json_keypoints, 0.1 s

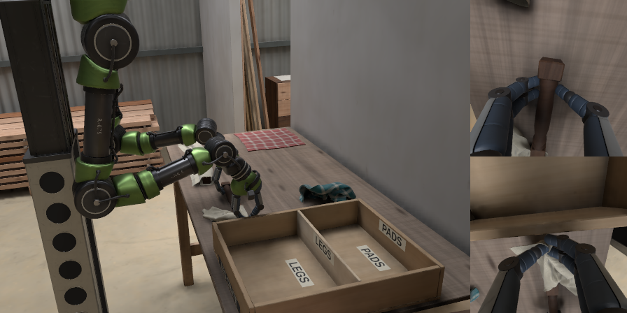R 401 -189 62, 0 0 -100, -100 2 0, 0, tips 0 -6 144, 12 2 144, -12 4 146. L 420 123 25, -2 0 -100, 100 -1 -2, 22, tips 0 18 145, 12 -20 147, -12 -21 148. Base. Camera 96 -1283 685, 23 91 -35, 96 -26 -4
{"right": {"points": [401.2, -189.2, 181.9, 411.3, -189.1, 61.9, 391.3, -188.7, 61.9], "thumb": [0.0, -5.6, 144.4], "index": [11.5, 2.2, 144.4], "middle": [-11.5, 4.0, 146.0]}, "left": {"points": [421.9, 123.9, 144.9, 440.7, 123.3, 24.5, 398.5, 123.5, 25.3], "thumb": [0.0, 18.4, 145.2], "index": [11.5, -20.4, 147.4], "middle": [-11.5, -21.4, 147.7]}, "base": [0.0, 0.0, 0.000]}

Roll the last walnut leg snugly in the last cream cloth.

{"right": {"points": [401.2, -190.1, 182.3, 411.3, -190.5, 62.3, 391.3, -190.1, 62.2], "thumb": [0.0, 19.6, 127.2], "index": [11.5, -15.0, 134.4], "middle": [-11.5, -17.6, 134.1]}, "left": {"points": [423.3, 133.2, 143.5, 435.0, 133.4, 23.2, 407.3, 133.4, 23.7], "thumb": [0.0, -8.5, 132.3], "index": [11.5, 2.4, 138.4], "middle": [-11.5, 3.9, 137.7]}}
